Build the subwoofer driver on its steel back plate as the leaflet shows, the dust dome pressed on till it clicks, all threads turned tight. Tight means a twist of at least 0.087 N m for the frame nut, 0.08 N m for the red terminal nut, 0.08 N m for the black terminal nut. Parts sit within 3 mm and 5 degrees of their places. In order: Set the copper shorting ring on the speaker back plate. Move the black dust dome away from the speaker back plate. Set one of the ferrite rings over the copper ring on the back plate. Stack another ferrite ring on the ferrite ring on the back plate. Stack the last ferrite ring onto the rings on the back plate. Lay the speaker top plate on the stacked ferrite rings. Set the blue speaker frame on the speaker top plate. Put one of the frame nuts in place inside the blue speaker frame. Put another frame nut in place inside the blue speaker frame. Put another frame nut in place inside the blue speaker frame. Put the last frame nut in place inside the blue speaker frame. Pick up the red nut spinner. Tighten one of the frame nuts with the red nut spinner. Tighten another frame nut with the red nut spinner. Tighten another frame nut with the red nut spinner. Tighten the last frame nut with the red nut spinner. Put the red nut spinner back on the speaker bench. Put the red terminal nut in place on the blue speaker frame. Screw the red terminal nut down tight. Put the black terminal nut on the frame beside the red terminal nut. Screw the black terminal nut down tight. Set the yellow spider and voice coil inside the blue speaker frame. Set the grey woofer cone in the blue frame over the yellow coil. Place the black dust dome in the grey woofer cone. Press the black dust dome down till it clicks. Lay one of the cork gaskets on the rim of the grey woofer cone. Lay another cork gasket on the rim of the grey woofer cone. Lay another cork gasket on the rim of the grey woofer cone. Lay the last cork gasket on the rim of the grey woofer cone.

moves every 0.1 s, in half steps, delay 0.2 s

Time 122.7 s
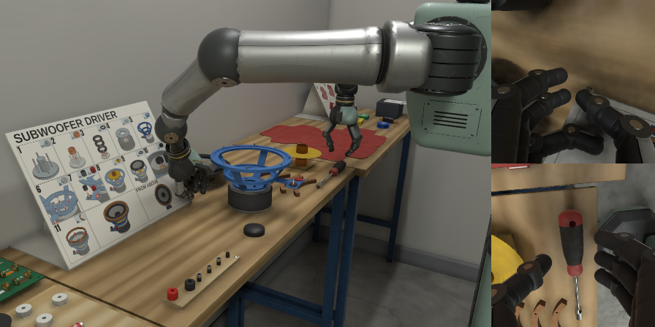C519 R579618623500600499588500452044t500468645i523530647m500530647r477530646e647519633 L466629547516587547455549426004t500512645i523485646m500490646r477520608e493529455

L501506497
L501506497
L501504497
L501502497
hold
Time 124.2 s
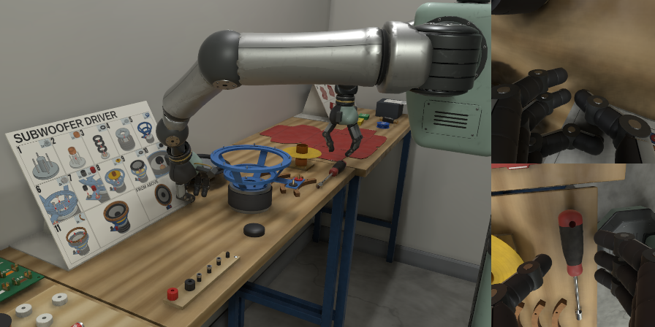C519 R579618623500600499588500452044t500468645i523530647m500530647r477530646e647518633 L467630546516587547454549426003t500511645i523485646m500490646r477520608e493529455

L506502492
L503500497t500501500
Lt500498499
Lt500497499
hold
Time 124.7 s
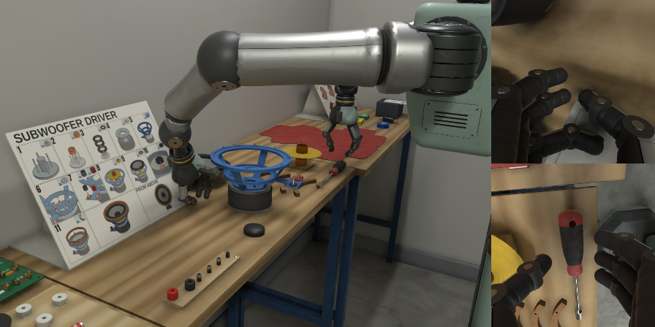C519 R579618623500600499588500452044t500468645i523530647m500530647r477530646e647519633 L469631545516587547455549426006t500514645i523485646m500490646r477520608e493530453

L501494496t500498500
L497490492
L496486489t500499500
L497484486
L497484486
L497486486
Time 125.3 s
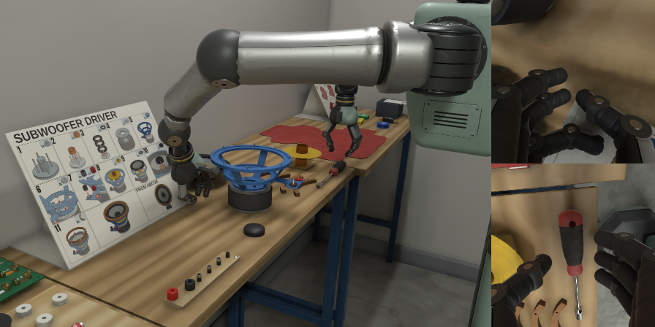C519 R579618623500600499588500452044t500468645i523530647m500530647r477530646e647519633 L468629544516587547454549426004t500512645i523485646m500490646r477520608e492528451

hold
hold
hold
L499502504499502503500
L499504511497504503500
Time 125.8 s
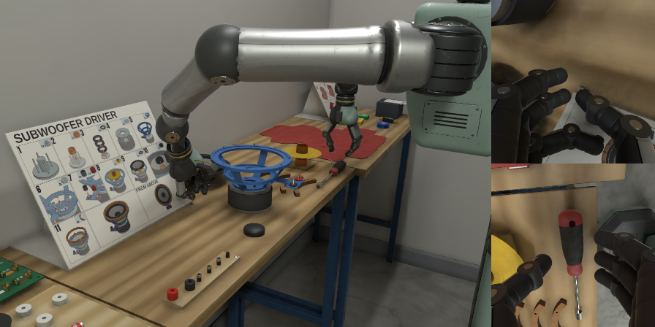C519 R579618623500600499588500452044t500468645i523530647m500530647r477530646e647519633 L468627542516587547454549426004t500512645i523485646m500490646r477520608e492527450

L501506515494504502500
L501506515494504502500
L500506513497504503500
L501506510497504503500
L501510504
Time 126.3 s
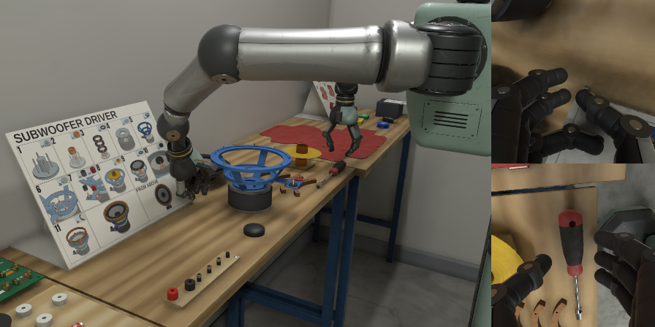C519 R579618623500600499588500452044t500468645i523530647m500530647r477530646e647519633 L467629546515589544451545425004t500512645i523485646m500490646r477520608e493527457

L502512499
L501508496
hold
L501500497
hold
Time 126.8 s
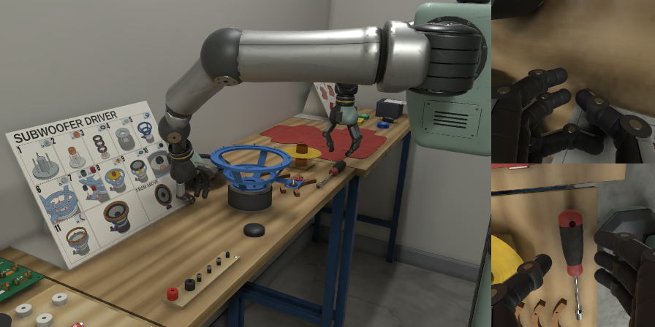C519 R579618623500600499588500452044t500468645i523530647m500530647r477530646e647518633 L467631547515589542449544426004t500512645i523485646m500490646r477520608e494529459

hold
hold
hold
hold
hold
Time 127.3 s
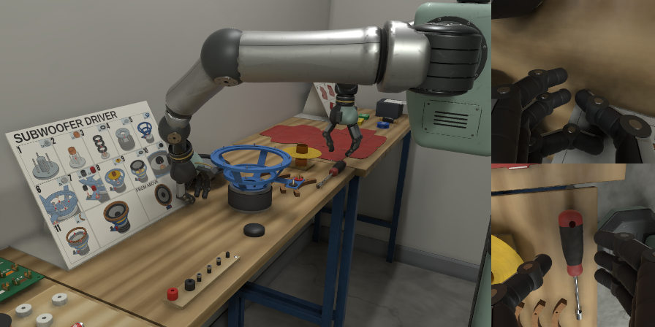C519 R579618623500600499588500452044t500468645i523530647m500530647r477530646e647519633 L467632547515589542449544426003t500511645i523485646m500490646r477520608e494529460

L501500489
L498500482
L497498480
L499498479t500502501
L499498479
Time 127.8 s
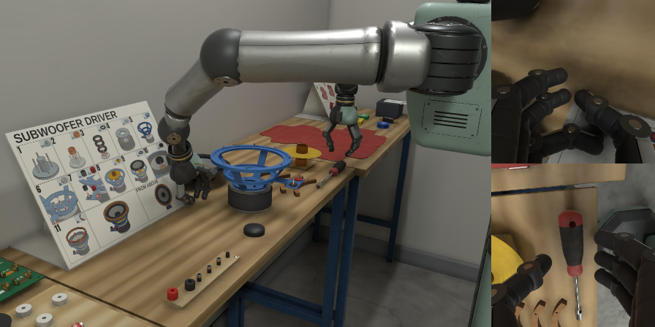C519 R579618623500600499588500452044t500468645i523530647m500530647r477530646e647519633 L467632545515589542450544426003t500511645i523485646m500490646r477520608e493529457

L499498479
L498500482
L497500480
L499500479t500502500
L499500479
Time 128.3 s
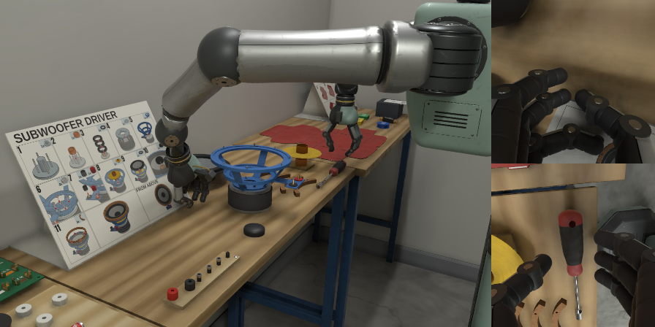C519 R579618623500600499588500452044t500468645i523530647m500530647r477530646e647518633 L466632541515589542449544426003t500511645i523485646m500490646r477520608e493528453

L497500480
L497498480
L500498481t500502501
L500500481
L497500480
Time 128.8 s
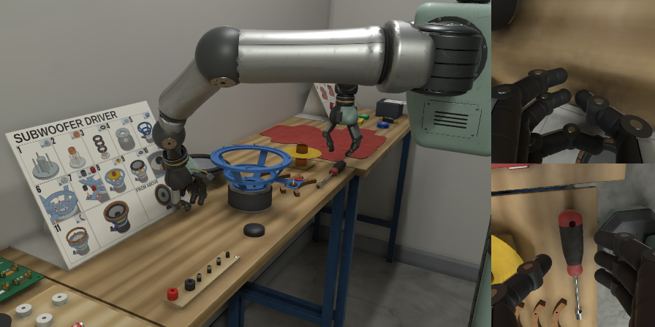C519 R579618623500600499588500452044t500468645i523530647m500530647r477530646e647519633 L466632536515589542450544426004t500512645i523485646m500490646r477520608e492528449

L498498482t500501502
L499492485
L499484492e498486501
L497476491
L495472485t500499499
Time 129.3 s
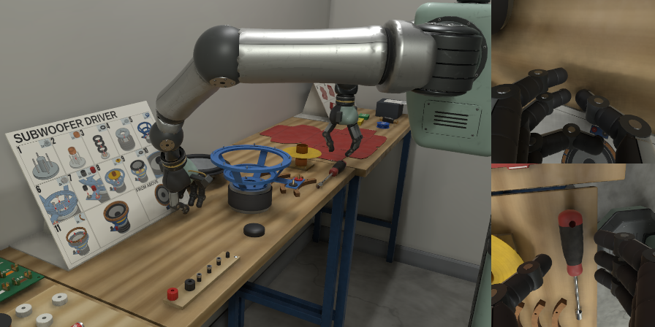C519 R579618623500600499588500452044t500468645i523530647m500530647r477530646e647519633 L465631532515589542450544425004t500512646i523485646m500490646r477520608e492526446

L495476485
L499484490
L498490494
hold
hold
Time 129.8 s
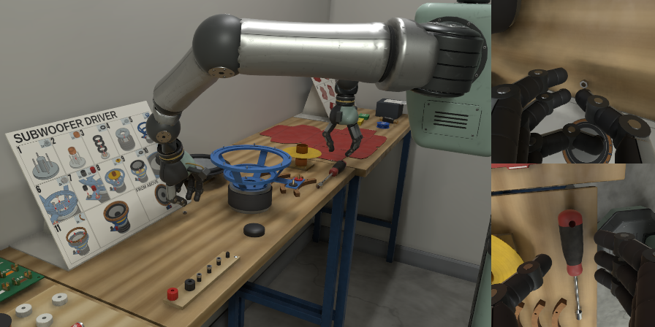C519 R579618623500600499588500452044t500468645i523530647m500530647r477530646e647519633 L464625529515589542449544426004t500511645i523485646m500490646r477520608e492522443

L501498497
hold
hold
L501502502483500506500
L500506506466498512500
L502506512458498514500e511490602
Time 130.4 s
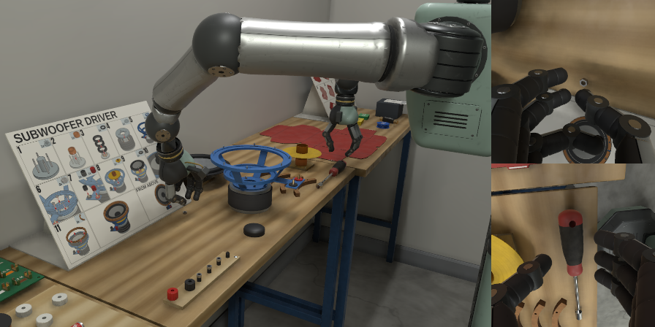C519 R579617623500600499588500452044t500468645i523530647m500530647r477530646e647519633 L463626529513592538449539423003t500511645i523485646m500490646r477520608e492521446

L502506512458496514500
L501506510462496513500
L500502506468498513500
L501500502482500508500e519514557
L501500497492500503500
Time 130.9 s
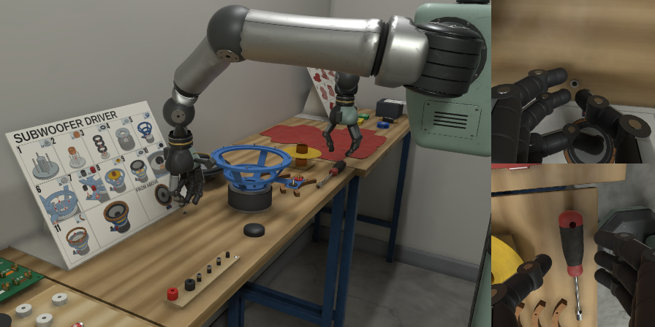C519 R579618623500600499588500452044t500468645i523530647m500530647r477530646e647519633 L463628532502600504448504414004t500511645i523485646m500490646r477520608e497519472

hold
hold
hold
hold
Lt500503501i500496502m500497501r500497506
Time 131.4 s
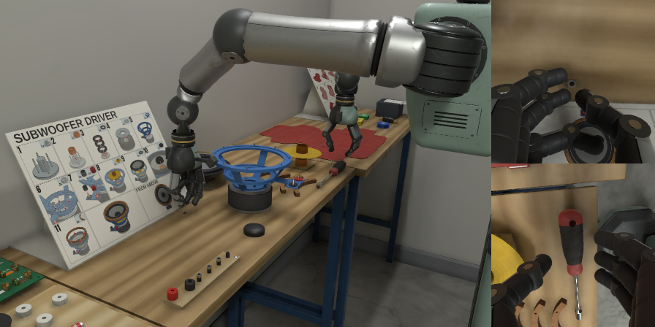C519 R579618623500600499588500452044t500468645i523530647m500530647r477530646e647519633 L463628532500600500448500414004t500511645i523485646m500490646r477520608e498521474

Lt500518505i500482504m500482505r500477529
L501498497t500541506i500441500m500459506r500436542
Lt500553501i500431491m500445500r500395522
Lt500548496i500441485m500452495r500399494
Li500468485
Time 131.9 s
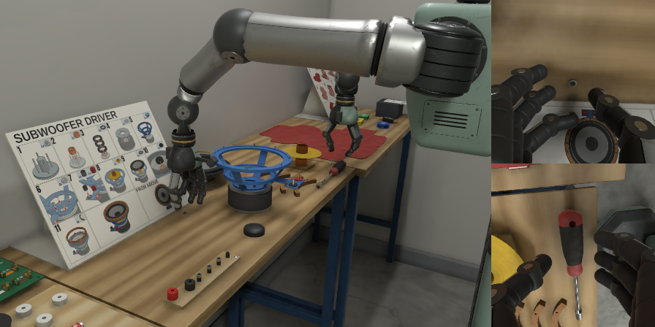C519 R579618623500600499588500452044t500468645i523530647m500530647r477530646e647519633 L463628532500600500448500414069t500542652i523438650m500455653r477465651e498521474

Lt500519494i500485491
Lt500511496i500490492r500489491
Li500490492r500495496
Lt500499499m500503500
Lt500494500m500507500
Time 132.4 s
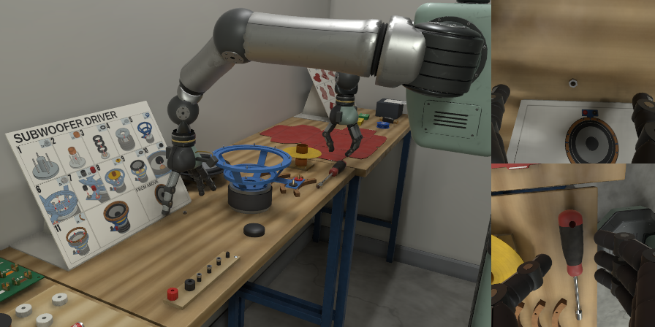C519 R579618623500600499588500452044t500468645i523530647m500530647r477530646e647519633 L463628532500600500448500414126t500575645i523402634m500426647r477398630e498521474

L501500497t500490500m500510500
Lt500489500m500510500
Lt500490500m500510500
Lt500492500m500511500
Lt500494500m500511500
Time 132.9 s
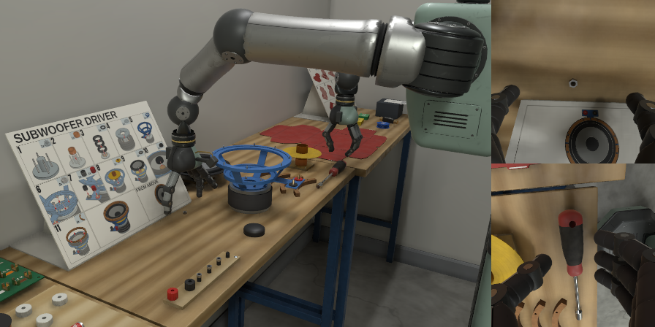C519 R579618623500600499588500452044t500468645i523530647m500530647r477530646e647519633 L463628532500600500448500414106t500563645i523397629m500439647r477397629e498521475

Lt500494499m500511499
Lt500494499m500511498
Lt500493499m500511494
Lt500492500m500511490
Lt500491500m500511487
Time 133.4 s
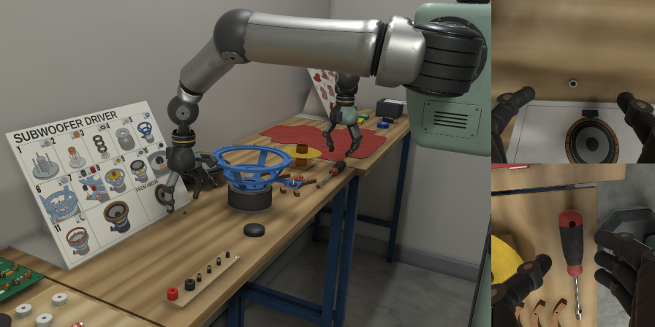C519 R579618623500600499588500452044t500468645i523530647m500530647r477530646e647519633 L463628532500600500448500414080t500554645i523397629m500457645r477397629e498521475

Lt500491496m500510489
Lt500491493m500510494
Lt500491490m500510497
Lt500491488m500510499
Lt500490490m500505500
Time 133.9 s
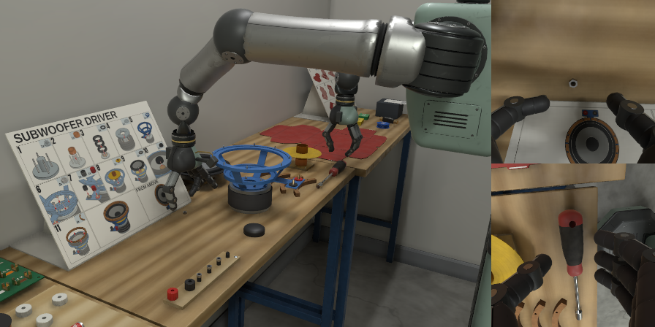C519 R579618623500600499588500452044t500468645i523530647m500530647r477530646e647519633 L463628532500600500448500414050t500541639i523397629m500473631r477397629e498521475

Lt500491493m500505500
Lt500492497
Lt500493499
Lt500494501
Lt500494501
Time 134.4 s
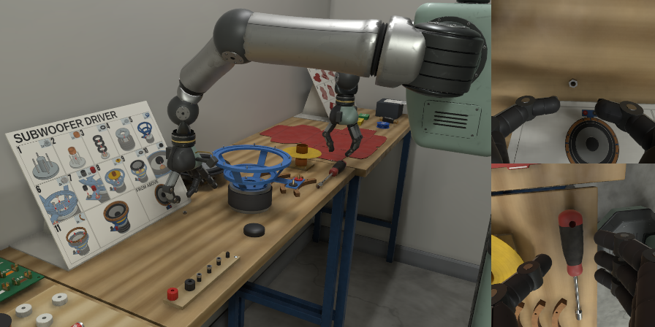C519 R579618623500600499588500452044t500468645i523530647m500530647r477530646e647519633 L463628532500600500448500414029t500528628i523397629m500481631r477397629e498521475

hold
Lt500496500
Lt500499498i500501501m500505498r500501501
Lt500500499i500501500m500501500r500501500
Lt500500499m500501500
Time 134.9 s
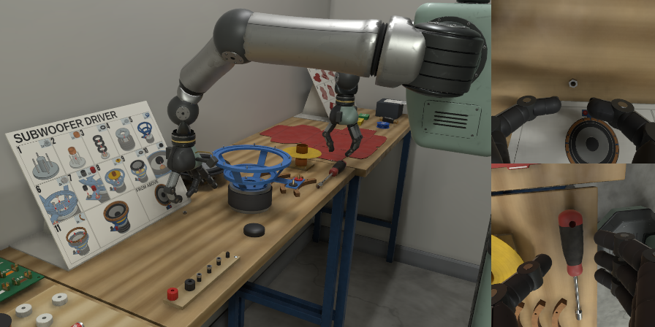C519 R579618623500600499588500452044t500468645i523530647m500530647r477530646e647519633 L463628532500600500448500414022t500522629i523397629m500482630r477397629e498521475

Lt500498501i500499499m500498501r500499499
L503500497i500496496r500496496
Li500496496r500496496
L501500496t500499500
L501500496i500498498r500498498
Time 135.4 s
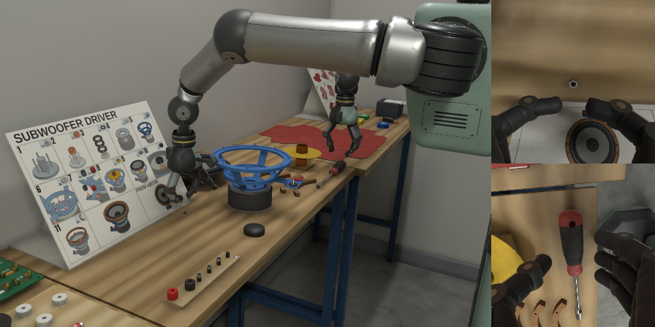C519 R579618623500600499588500452044t500468645i523530647m500530647r477530646e647519633 L463629532500600500448500414021t500520629i523400631m500482630r477400631e498521475

hold
L501500497i500498498r500498498
L501500497
hold
L501500497
L501502497i500497498r500497498
hold
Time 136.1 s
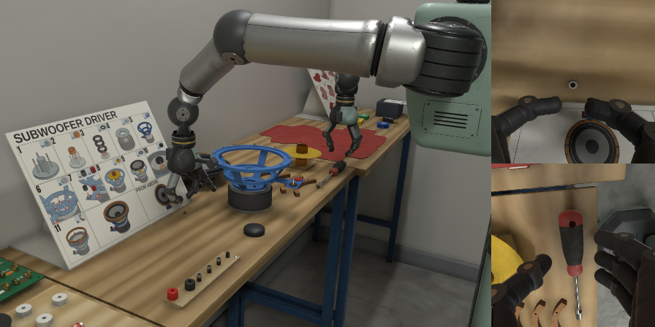C519 R579618623500600499588500452044t500468645i523530647m500530647r477530646e647519633 L463629532500600500448500414021t500520629i523402633m500482630r477402633e498521475

Li500496496r500496496
Li500497497r500497497
L503500497
hold
L501500497i500499499
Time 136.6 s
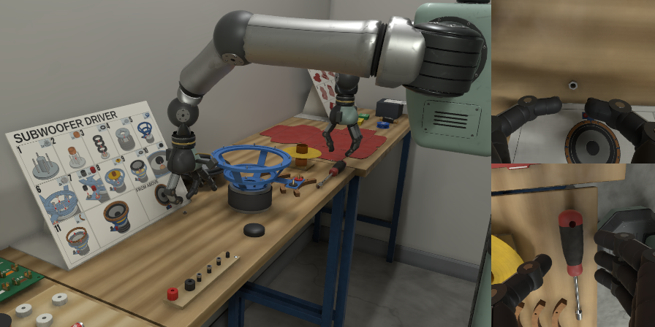C519 R579618623500600499588500452044t500468645i523530647m500530647r477530646e647519633 L463630532500600500448500414021t500520629i523398630m500482630r477398630e498522475

hold
L501500497
hold
L501500496
L501500496
hold
L501500497
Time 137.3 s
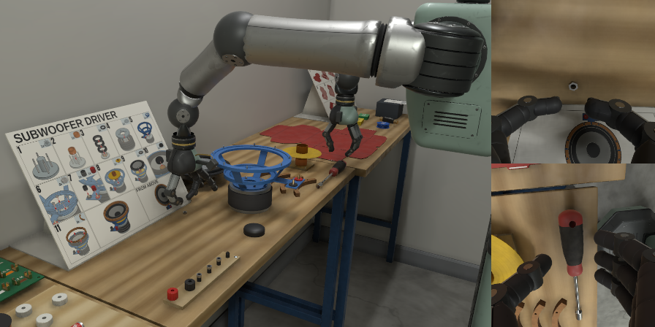C519 R579618623500600499588500452044t500468645i523530647m500530647r477530646e647519633 L463630532500600500448500414021t500520629i523397629m500482630r477398629e498522475

hold
L503500497
L501500497
L501500497
L501500497
hold
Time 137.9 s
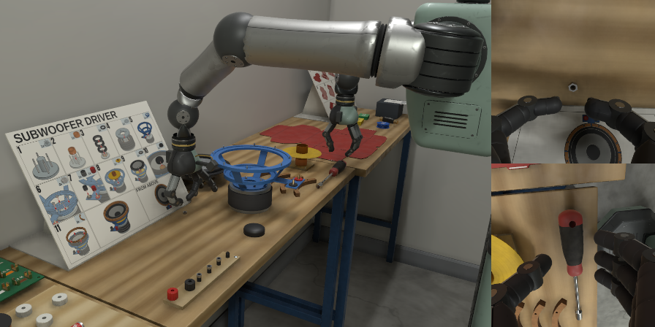C519 R579618623500600499588500452044t500468645i523530647m500530647r477530646e647519633 L463631532500600500448500414021t500520629i523397629m500482630r477398629e498523475

L501500497
hold
L501500497
hold
L503500495
hold
L501500497
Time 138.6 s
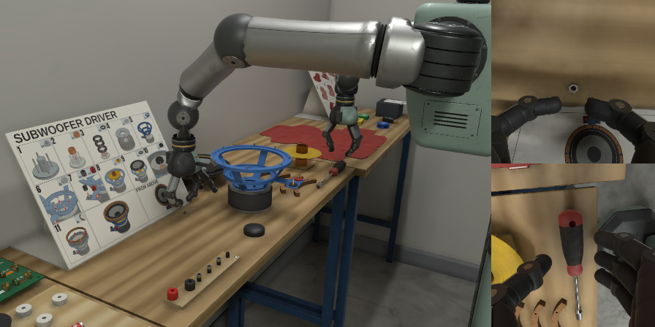C519 R579618623500600499588500452044t500468645i523530647m500530647r477530646e647519633 L463631532500600500448500414021t500520629i523397629m500482630r477398629e498523475

hold
hold
hold
L503506497500496500500
L505514496501492502500
L503516497
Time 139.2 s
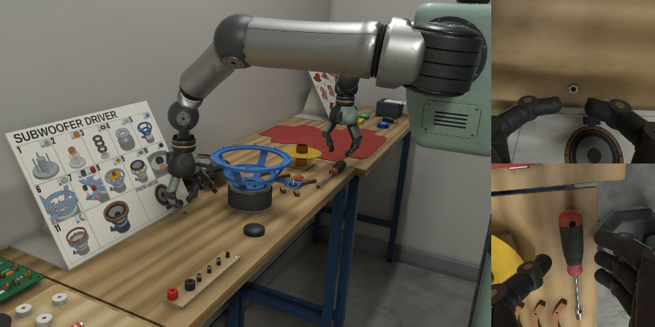C519 R579618623500600499588500452044t500468645i523530647m500530647r477530646e647519633 L463632532500600500449500414021t500520629i523397629m500482630r477398629e498524475

L503516495500498500500
L503516497
L501516497
L501510497
hold
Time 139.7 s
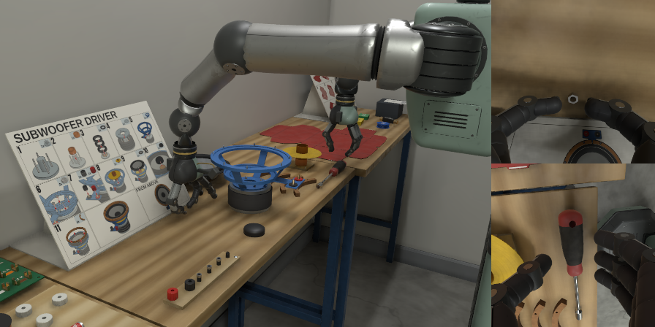C519 R579618623500600499588500452044t500468645i523530647m500530647r477530646e647519633 L463637532500600500452500412021t500520629i523397629m500482630r477398629e498527476

L501498497
hold
hold
L501500497
L501502497
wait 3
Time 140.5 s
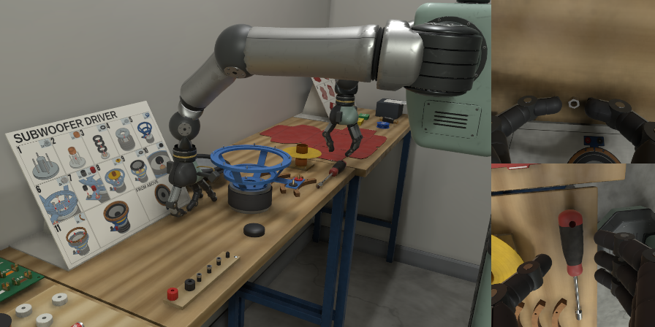C519 R579618623500600499588500452044t500468645i523530647m500530647r477530646e647519633 L463638532500600500452500412021t500520629i523397629m500482630r477398629e499528476

L501500497
L501502497
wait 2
Lt500497500m500503500
Lt500495500m500505500
hold
Lt500496500m500504500
Lt500497500m500504500
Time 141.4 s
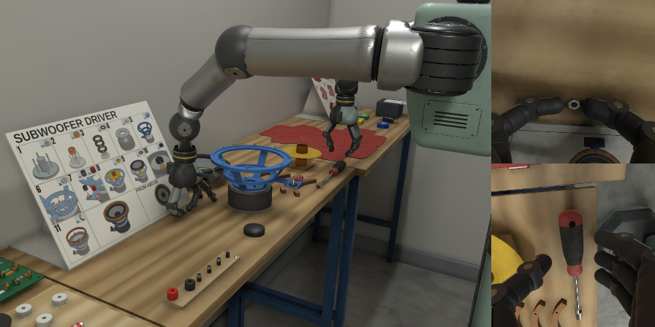C519 R579618623500600499588500452044t500468645i523530647m500530647r477530646e647519633 L463639532500600500452500412013t500517629i523397629m500486630r477398629e499528476

Lt500497500m500504500
Lt500497500m500504500
Lt500496500m500504500
Lt500500499m500501500
Lt500499499i500504503m500504498r500504503
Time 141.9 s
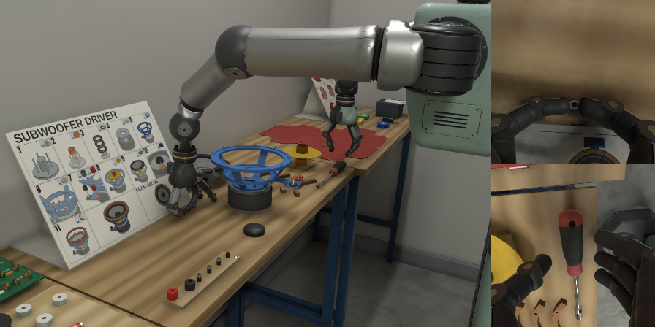C519 R579618623500600499588500452044t500468645i523530647m500530647r477530646e647519633 L463638532500600500452500412006t500513629i523397629m500490630r477398629e499528476

Lt500499498i500506505m500504497r500506505
Lt500497499i500506505m500505498r500506505
Li500506505r500506505
Li500506505r500506505
Lt500497499i500506505r500506505
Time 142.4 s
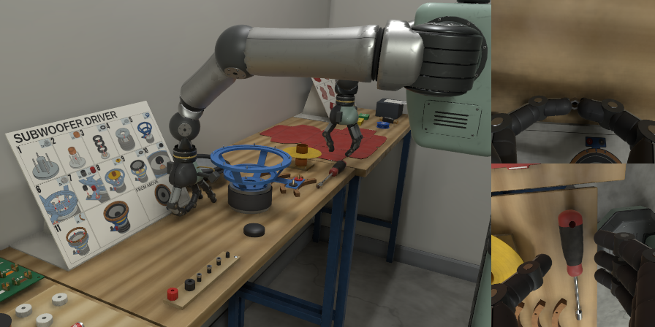C519 R580618623500600499588500452044t500468645i523530647m500530647r477530646e647519633 L464638532500600501452501412005t500513628i523401632m500491630r477401632e499528476

L500498494i500506505r500506505
L500492494
L500486494i500506505m500505498r500506505
L503482495i500507505r500506505
L503480497
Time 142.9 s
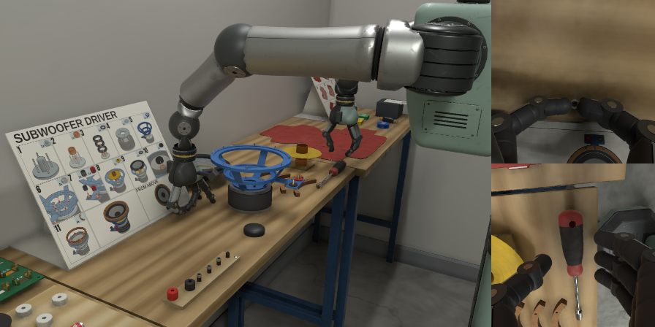C519 R579618623500600499588500452044t500468645i523530647m500530647r477530646e647519633 L463637532500600501452501412004t500513629i523406637m500491630r477406636e498527475

L501480497t500496498i500501501r500501501
L499484498i500501500
L501490497
hold
Li500504502m500505497
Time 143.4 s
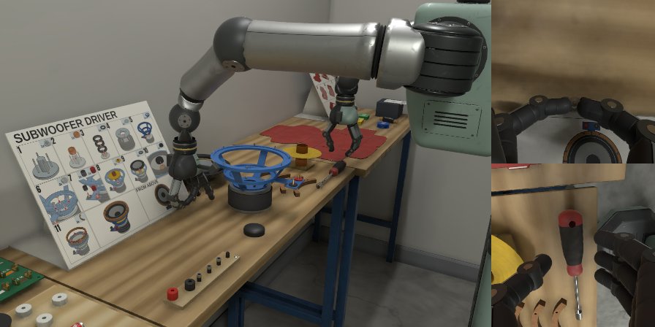C519 R579618623500600499588500452044t500468645i523530647m500530647r477530646e647519633 L464633532500600500452500412004t500513629i523411640m500491631r477409639e498524475

Li500505503
hold
Lt500497498i500504502
L505488490500494500500
L510468480500486500500
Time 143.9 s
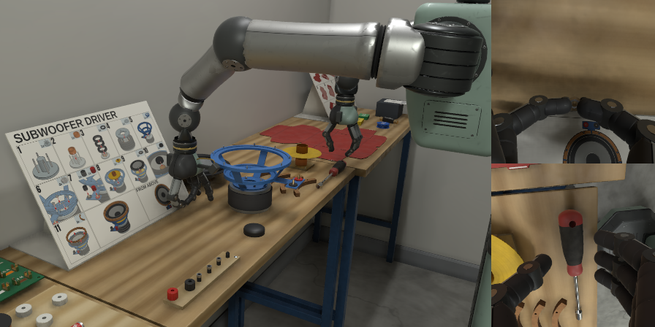C519 R579618623500600499588500452044t500468645i523530647m500530647r477530646e647519633 L464633532500600500452500412004t500513629i523416643m500491631r477409638e498524475

L518460465501478502500
L526464445500466500500
L534474432500456500500
L535482429500450500500
L536488431500446500500
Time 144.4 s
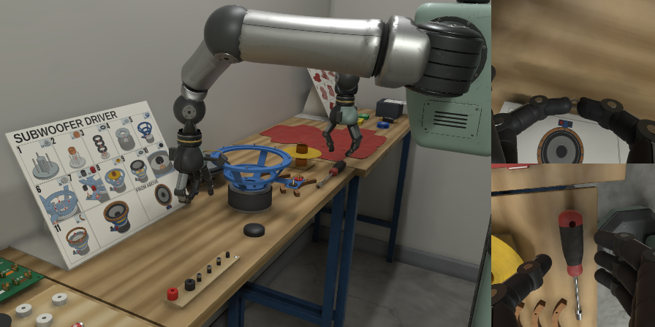C519 R579618623500600499588500452044t500468645i523530647m500530647r477530646e647519633 L469625521499600500477500403004t500513629i523418643m500491631r477409638e494519459

L536490431500440500500
L535494429500438500500
L537496428500436500500e502502430
L537498428500436500500
L535500429500438500500
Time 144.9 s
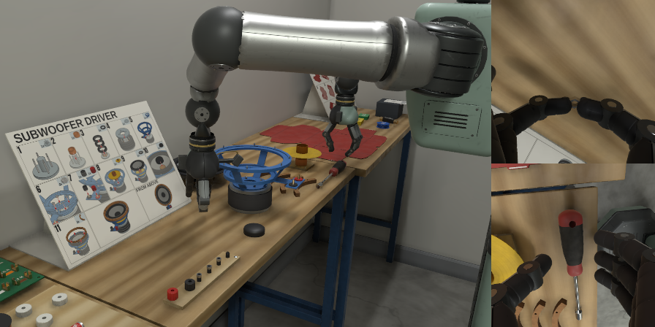C519 R579618623500600499588500452044t500468645i523530647m500530647r477530646e647518633 L479623502500600500533500405004t500513629i523418643m500491631r477409638e492520437

L536504431500442500500
L536506431500444500500
L536512431499450498500
L534518432499456498500
L530526444500464500500
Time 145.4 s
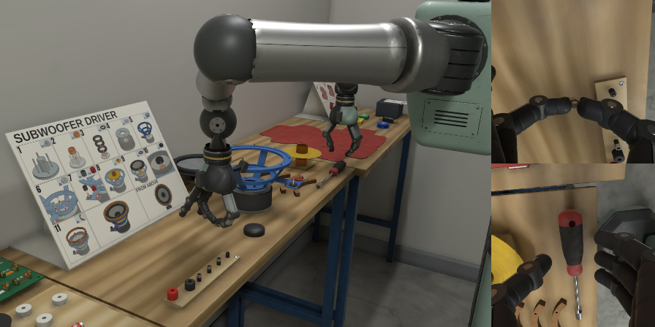C519 R579618623500600499588500452044t500468645i523530647m500530647r477530646e647518633 L488624483500600500577500436004t500513629i523418643m500491631r477409638e496523417

L521532463500476500500
L512528479500486500500
L506514492500494500500
hold
hold
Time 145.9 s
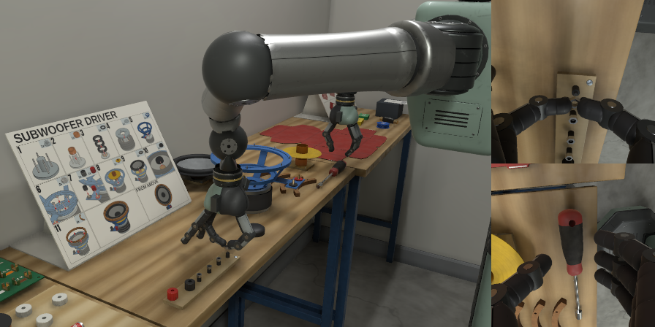C519 R579618623500600499588500452044t500468645i523530647m500530647r477530646e647518633 L493631474500600500589500454004t500513629i523418643m500491631r477409638e499527409

hold
hold
hold
L500500500
hold
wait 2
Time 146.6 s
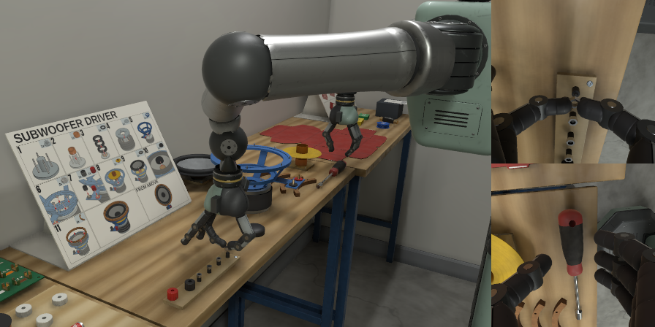C519 R579618623500600499588500452044t500468645i523530647m500530647r477530646e647518633 L493631474500600500589500454004t500513629i523418643m500491631r477409638e499527409

L504504499e497498505
L506510498e497500505
Le497500505
L501502497
hold
hold
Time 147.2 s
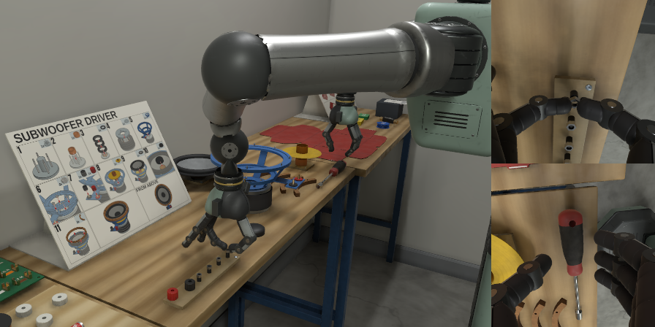C519 R579618623500600499588500452044t500468645i523530647m500530647r477530646e647518633 L493632474500600500589500454004t500513629i523418643m500491631r477409638e499527409

hold
L501502497502498499500
L501504497
L499504498
L499502498501500502500
hold
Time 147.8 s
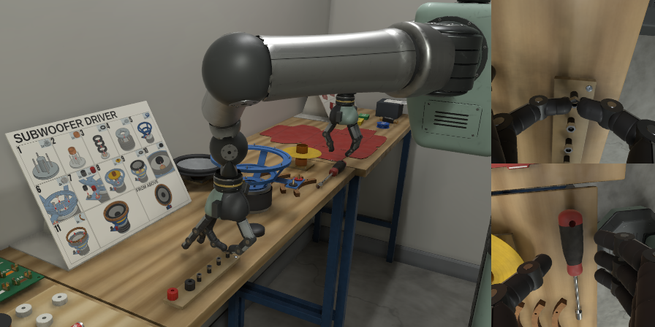C519 R579618623500600499588500452044t500468645i523530647m500530647r477530646e647518633 L493633474501600501589500454004t500513629i523418643m500491630r477409638e499528409

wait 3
Lt500499499m500503498
Lt500499500m500501500
Lt500501500m500499500
hold
Lt500502500m500498500
Lt500502500m500498500
Lt500506500i500499499m500494500
Lt500507500i500489494m500492500r500494496
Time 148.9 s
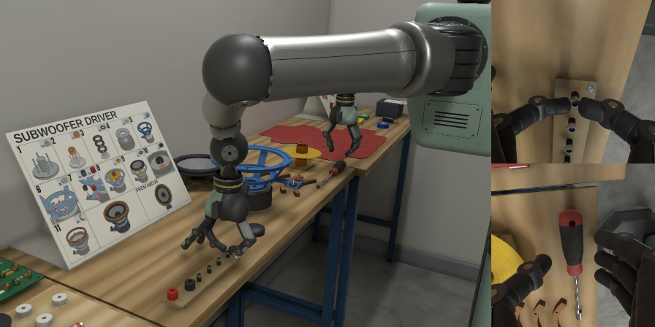C519 R579618623500600499588500452044t500468645i523530647m500530647r477530646e647518633 L493634474500600501589500455007t500515629i523418643m500490630r477409638e499528409

Lt500505500i500485490r500494495
Lt500502500i500485490
Li500489492r500496497
Li500493494r500495496
Li500496497
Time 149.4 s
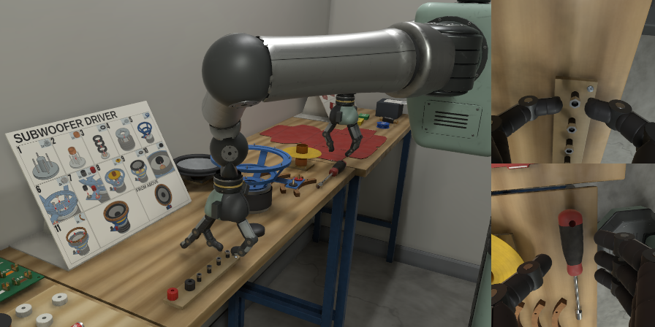C519 R579618623500600499588500452044t500468645i523530647m500530647r477530646e647518633 L493634474500600501589500455020t500520629i523402633m500482630r477406637e499528409

Lr500496497
Li500497497r500496497
Li500498498r500496497
Li500498498r500496496
L502490499
